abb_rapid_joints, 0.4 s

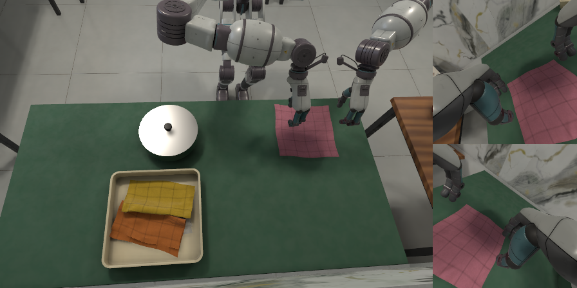R joints 139 25 -97 105 70 -80 83, 749 71 940, -8 1 -100, 100 1 -8, 54, tips 21 21 153, 30 95 155, 6 96 155. L joints -24 121 62 113 76 -63 58, 757 279 939, -7 -1 -100, -100 -1 7, 54, tips 21 -21 153, 30 -95 154, 5 -95 155. Torso joints 289. Base. Camera 1297 -328 1850, -42 8 -90, 7 100 5
T_ROB_R: MoveAbsJ [139.4,24.8,-97.0,105.1,69.6,-79.7,82.7], vmax, fine, tool0;
T_ROB_R: g_MoveTo 54.1;
T_ROB_R: Set_thumb [21.5,20.9,153.3];
T_ROB_R: Set_index [30.1,95.3,154.8];
T_ROB_R: Set_middle [5.7,95.5,154.6];
T_ROB_L: MoveAbsJ [-24.4,120.8,61.8,112.5,75.6,-62.6,58.1], vmax, fine, tool0;
T_ROB_L: g_MoveTo 53.6;
T_ROB_L: Set_thumb [20.9,-20.9,153.3];
T_ROB_L: Set_index [29.9,-94.8,154.3];
T_ROB_L: Set_middle [5.3,-94.9,154.5];
Set_torso [288.7];
Set_base [0.0,0.0,0.0];

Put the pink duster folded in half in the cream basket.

T_ROB_R: MoveAbsJ [139.4,24.9,-97.0,105.2,69.6,-79.7,82.7], vmax, fine, tool0;
T_ROB_R: g_MoveTo 54.4;
T_ROB_R: Set_thumb [21.5,20.7,153.3];
T_ROB_R: Set_index [30.1,94.6,154.8];
T_ROB_R: Set_middle [5.8,94.8,154.5];
T_ROB_L: MoveAbsJ [-24.3,120.9,61.8,112.5,75.6,-62.7,58.2], vmax, fine, tool0;
T_ROB_L: g_MoveTo 53.8;
T_ROB_L: Set_thumb [20.9,-21.3,153.3];
T_ROB_L: Set_index [29.8,-94.7,154.3];
T_ROB_L: Set_middle [5.4,-94.8,154.5];
Set_base [-5.0,14.5,0.0];
